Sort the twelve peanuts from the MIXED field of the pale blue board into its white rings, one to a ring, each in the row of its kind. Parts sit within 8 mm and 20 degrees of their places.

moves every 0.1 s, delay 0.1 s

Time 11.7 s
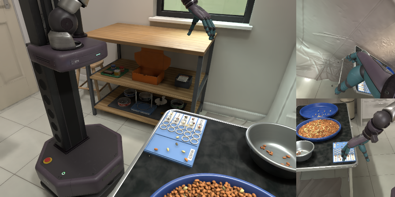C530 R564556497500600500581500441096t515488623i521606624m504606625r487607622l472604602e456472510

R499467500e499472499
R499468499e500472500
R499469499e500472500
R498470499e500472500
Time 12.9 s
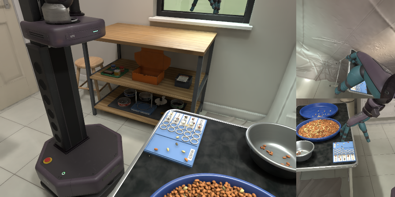C530 R564528497500600500581500441096t515488623i521606624m504606625r487607622l472604602e456447509

Re502484502
R499494500
hold
hold
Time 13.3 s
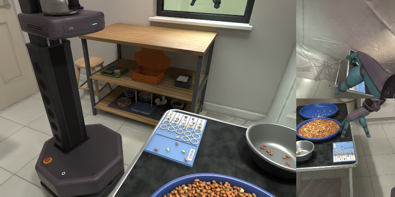C530 R564524497500600500581500441096t515488623i521606624m504606625r487607622l472604602e456440510

hold
hold
B506500500
B519500500
B534500499
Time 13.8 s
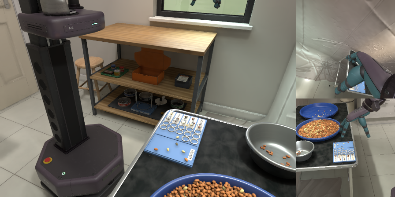C530 R564523497500600500581500441096t515488623i521606624m504606625r487607622l472604602e457440509

B546500498
B553500498
B556500499
B554500499
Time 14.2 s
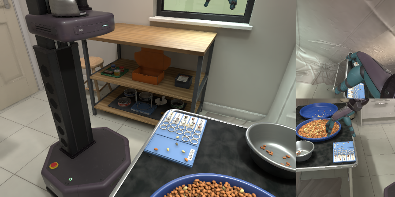C530 R580523485500600500581500441096t515488623i521606624m504606625r487607622l472604602e472440498

B547500499
B536500499
B522500499
hold
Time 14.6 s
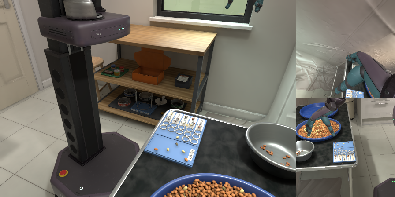C530 R597524472500600500581500441096t515488623i521606624m504606625r487607622l472604602e489440486

hold
hold
hold
hold
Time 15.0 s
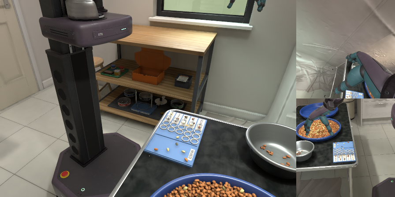C530 R597523472500600500581500441096t515488623i521606624m504606625r487607622l472604602e490440485

hold
hold
hold
hold
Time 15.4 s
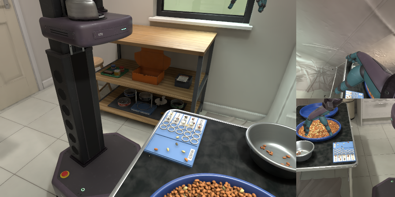C530 R598523471500600500580500441096t515488623i521606624m504606625r487607622l472604602e491440485

Ri499500500m500491500r500498500
Ri497500500m500470494r500475500l501490505
Ri495500500m501447474r501445484l504460505
Ri495500500m502450454r502441458l507438483
Rm502471458r502463446l506449456
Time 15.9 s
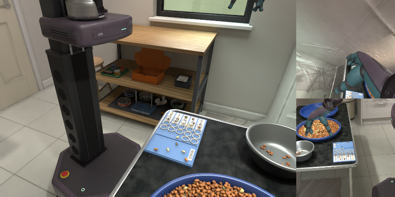C530 R598523471500600500580500441086t515488623i518605624m504573617r488577620l473589609e491440485

Rr501488463l503477457
Rm500499492l500498474
Rr500501497l500500494
Rm500500499r501500498l501500498
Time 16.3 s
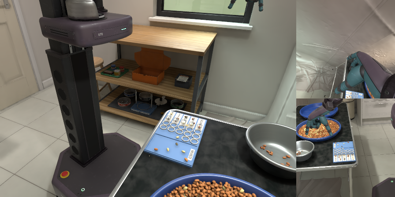C530 R598523471500600500580500441072t515488623i515605624m506544576r490540568l478539564e491440485

Rl501500498
R499500499r500500499
R499502495
R499505490499500501500
R498509482
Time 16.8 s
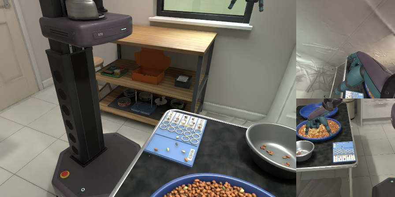C530 R598524470500600500580500441072t515488623i515605624m506544575r490540566l479539560e491440484

R498513475498499502500
R498517467498499503500e512502486
R497521460497499504500e515503481
R495525453497498505500e516503477
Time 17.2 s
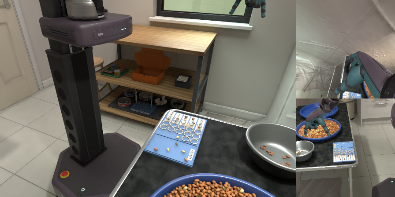C530 R598530460496600497581501441072t515488623i515605624m506544575r490540566l479539560e494441480

R492529447497498505500e517504475
R489532442497498506500e517504472
R485535438498497506500e518505468
R480538435498497507500e517505463
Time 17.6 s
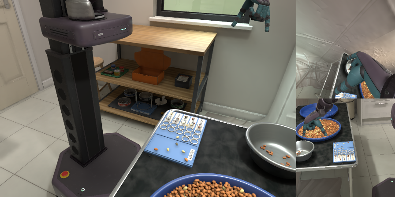C530 R596539444491599494582504443072t515488623i515605624m506544575r490540566l479539560e499442474

R476540432498496507500e516506459
R471541432499496507500e514506455
R466542432500496507500e512506452
R462542434501495506500e509506449
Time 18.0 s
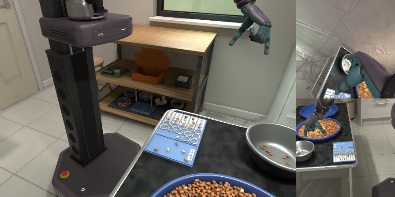C530 R588552422483598492584511446072t515488623i515605624m506544575r490540566l479539560e504444461

R457542437502495506500e506507446
R454541441502494505500e501507444
R451540446503494504500e497507442
R449538451504494503500
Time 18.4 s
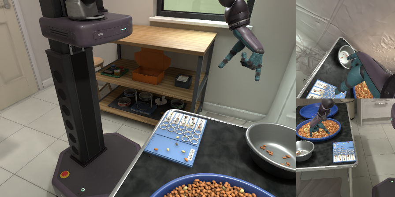C530 R571568399476597493586518453072t515488623i515605624m506544575r490540566l479539560e506446439

R449535457504494501500
R449532462505493500500
R450528468505493498500
R452525473505494497500
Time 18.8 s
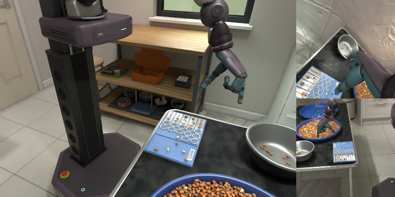C530 R557578387475597496589521459072t515488623i515605624m506544575r490540566l479539560e503448425

R455521478504494496500
R458517483504494495500
R461514486504495494500
R465510489503495492500
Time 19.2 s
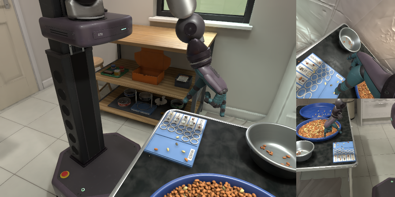C530 R543585380479598499592519467072t515488623i515605624m506544575r490540566l479539560e493450407

R469507492502496492500
R473504494502496491500
R476501495501497491500e461507470
R479499496501497492500
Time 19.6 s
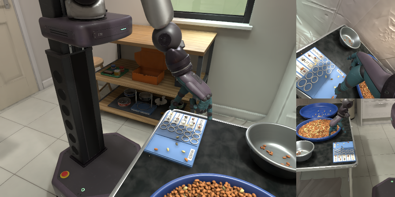C530 R532588377490599500596510472072t515488623i515605624m506544575r490540566l479539560e478452393

R482498497500498492500
R485497498500498493500
R488496498499499493500e473505485
R490496498499499494500e475504487
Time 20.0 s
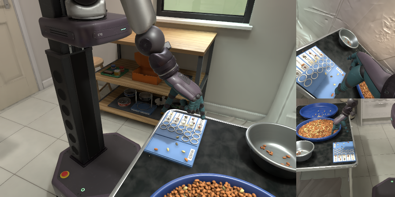C530 R527587376498600500597502475072t515488623i515605624m506544575r490540566l479539560e468453387

R492497499499499495500e480504490
R494497499e486503494
Re491502496
R498498500500500499500
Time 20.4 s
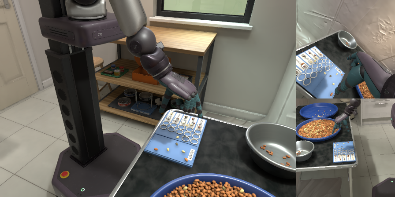C530 R526586376503600499597497475072t515488623i515605624m506544575r490540566l479539560e463454385

hold
hold
R499500501
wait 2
R501503499500510500500t500504501i500492501
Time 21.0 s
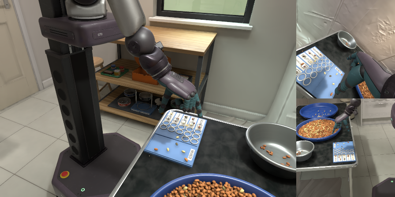C530 R525586376503600499597497475072t515488623i515605624m506544575r490540566l479539560e462455384

R502506497500520500500t500512501i500483498
R503508496500528500500t500512501i500484496
R503508495499531500500t500512498i500485486
R502509494499533500500t500510493i501487485
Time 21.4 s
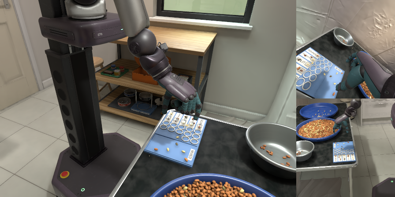C530 R526589375503600499589497455051t515500624i515587621m506544575r490540566l479539560e476453391

R501510494499534500500t500512486i501489489
R501512494499534500500t501511485i502490496
R501513495499535500500t501512489i502489499
R502514496499536500500t501511495i502488500
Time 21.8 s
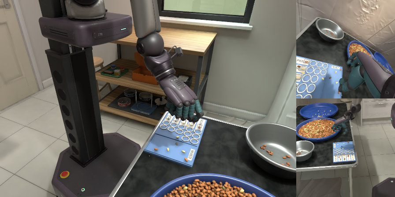C530 R527592373503600498566497425028t516515610i517572608m506544575r490540566l479539560e493456400

R502514497499537500500t501510498i500495500
R502515497500537501500t501509499i500495500
R502516497500536501500t501507500
R502517498500535500500t500507500
